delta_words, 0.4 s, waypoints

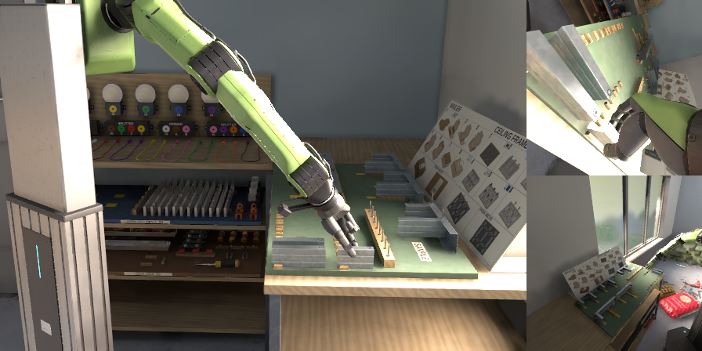R 198 520 1199, 52 82 -24, 15 19 97, 29, tips 15 25 125, 24 69 126, 6 69 125, -10 40 66. Base. Camera 579, 0 28 96, 100 0 0

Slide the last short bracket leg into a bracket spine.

R down 5 near 3 tipright 1 close 17t500509500i500489500m500491500r500500500 B500500500
